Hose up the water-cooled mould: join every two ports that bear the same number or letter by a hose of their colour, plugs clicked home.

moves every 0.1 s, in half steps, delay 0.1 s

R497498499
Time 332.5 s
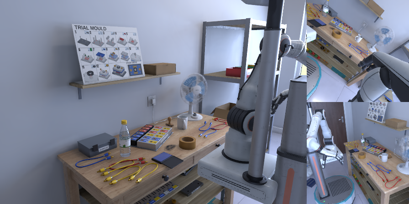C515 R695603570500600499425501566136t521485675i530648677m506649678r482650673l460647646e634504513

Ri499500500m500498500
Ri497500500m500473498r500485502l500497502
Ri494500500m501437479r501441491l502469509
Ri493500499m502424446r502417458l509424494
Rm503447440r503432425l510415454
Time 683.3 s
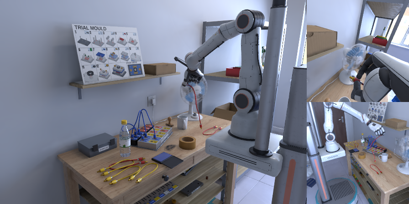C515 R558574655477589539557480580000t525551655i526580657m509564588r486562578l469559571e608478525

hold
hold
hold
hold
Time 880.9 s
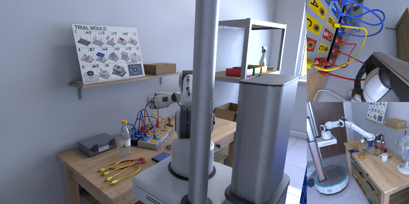C515 R503616657469547583406497466000t525554654i527574656m509564590r485561580l469559573e544544522

R537482493
R524490494
hold
hold
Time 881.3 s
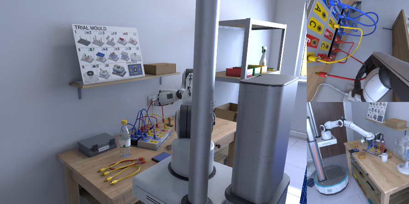C515 R510612657468547583406497466000t525554654i527574656m509564589r485561580l469559572e547543521

hold
hold
R517496489
R532496480
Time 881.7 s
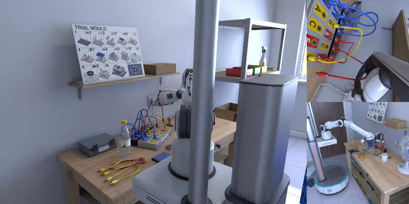C515 R510612657469547583406497466000t525554654i527574656m509564589r485561580l469559572e547543521

R543496467
R542498456
R529496445
R514496438
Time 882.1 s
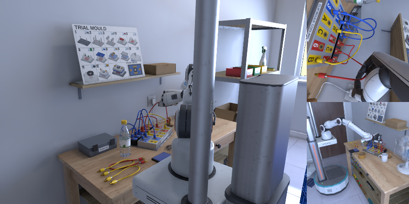C515 R518611651469546583406497466000t525554654i527574656m509564589r485561580l469559572e551536518

R496498434500498500500
R482496439500494500500
R472496449498484501500
R464494460496472502500
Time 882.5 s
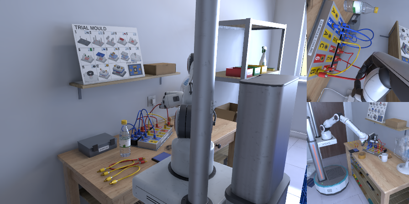C515 R518611637467545583407497465000t525554654i527574656m509564589r485561580l469559572e551523512

R464496472495464503500
R463498479496462505500
R464498484497462504500
R465498485497462504500
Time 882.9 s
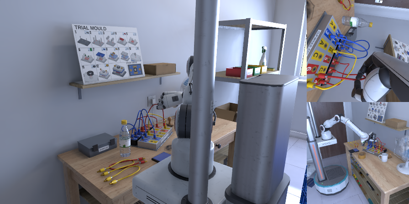C515 R510611630448547572417494444000t525555654i527574656m509564589r485561580l469559572e551529515

R462498485497464504500
R460500485497466504500
R459500484497472504500
R459502484499480503500
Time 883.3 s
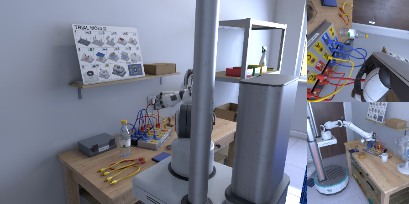C515 R501610627430547554435492424000t525555654i527574656m509564589r485561580l469559572e549546522

R463500486
R471498489499496503500
R484496491
R495498496
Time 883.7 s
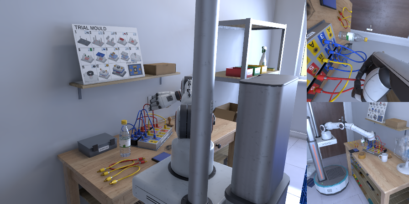C515 R493611624425547547443490419000t525555654i527574656m509564589r485561580l469559572e546552523

hold
hold
hold
hold
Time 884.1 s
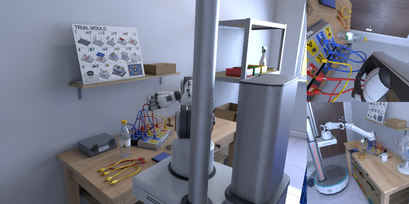C515 R492611624425546547443490419000t525555654i527574656m509564589r485561580l469559572e545552523

hold
hold
hold
hold
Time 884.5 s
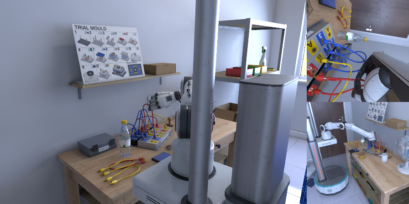C515 R492611624425546547443490418000t525555654i527574656m509564589r485561580l469559572e545553523

hold
hold
R497502495497504504500
R493508492494508506500
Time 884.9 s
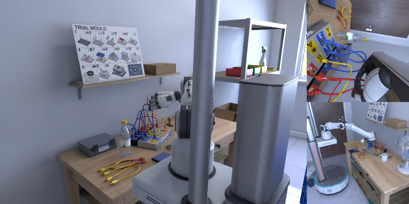C515 R492611624425546547443490418000t525555654i527574656m509564589r485561580l469559572e545553523

R493508492492510507500
R495506491494508506500
hold
R500498496498502501500
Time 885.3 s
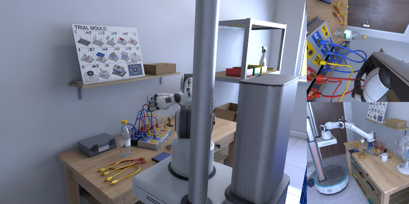C515 R491613623426545549439483423000t525555654i527574656m509564589r485561580l469559572e545549523

hold
hold
hold
hold
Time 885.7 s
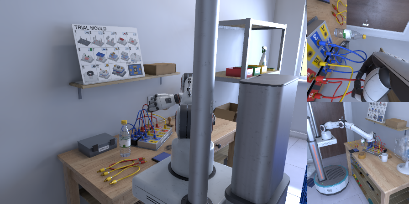C515 R491613623426546549438482424000t525555654i527574656m509564589r485561580l469559572e545548523

R495498496
R493500495
R494502494
R500504496
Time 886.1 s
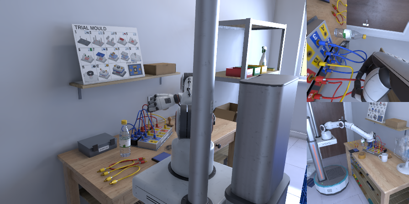C515 R490614622426546549438482424000t525555654i527574656m509564589r485561580l469559572e545548523

R501504497
R501506497
R501506497
R502506499
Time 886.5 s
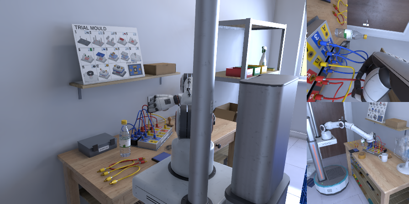C515 R490615622426546549438482424000t525555654i527574656m509564589r485561580l469559572e545549523

R503506501
R503504501
R502502499
hold
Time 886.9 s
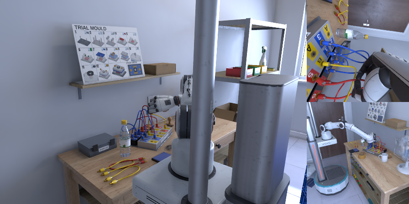C515 R490617623426546549438482424000t525555654i527574656m509564589r485561580l469559572e545551523

hold
R500494496
R498492492
R498492492
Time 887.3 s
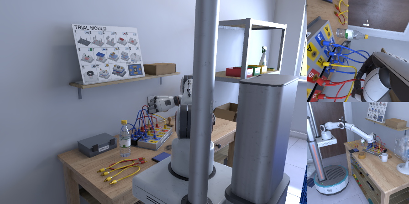C515 R490617623426546549438482424000t525555654i527574656m509564589r485561580l469559572e545551523

R498494492
R499494494
hold
hold
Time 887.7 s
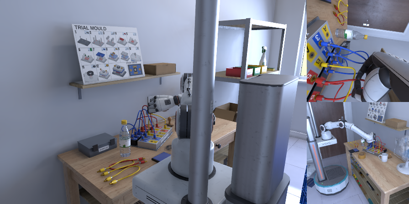C515 R490616622426546549438482424000t525555654i527574656m509564589r485561580l469559572e545548523

hold
Rt504527484i506475482m500500501r500500501l500500501
Rt501512493i502492492m500501505r501497504l501498505
Rt500493499i499511499m500499512r500499507l502497510
Rt499486501i498518501m500498513r500498508l501498506
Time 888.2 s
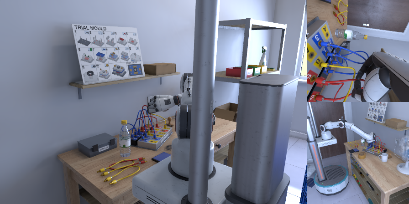C515 R490616622426546549438482424000t525554654i527574656m509564591r486560581l468558574e545548523

Rt500483503i498519502l500499503
Rt499490502i498510501m500499505r500500503l500500502
Rt500498500i499502500r500500503
Ri500498500r500500503l501500502
